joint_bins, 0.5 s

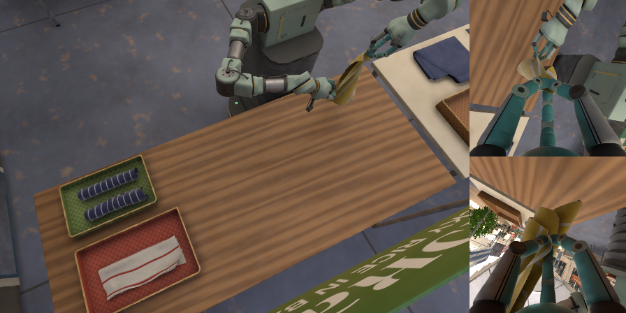R joints 101 41 -94 111 130 -48 -105, 474 -2 210, 6 78 -62, -100 5 -3, 3, tips 0 -8 148, 9 6 148, -9 6 148. L joints 130 13 -102 45 -89 144 -134, 495 62 442, -22 -36 -91, -49 -76 42, 0, tips 0 7 148, 7 0 147, -8 -5 149. Torso joints 258. Base. Camera 933 -688 1203, -34 16 -93, 42 91 1

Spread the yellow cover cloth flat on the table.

128 128 128 128 128 128 128 10 128 139 121 115 120 118 142 120 118 128 128 128 128 128 128 128 38 128 128 128 128 128 128 128 128 128 128 128 128 128
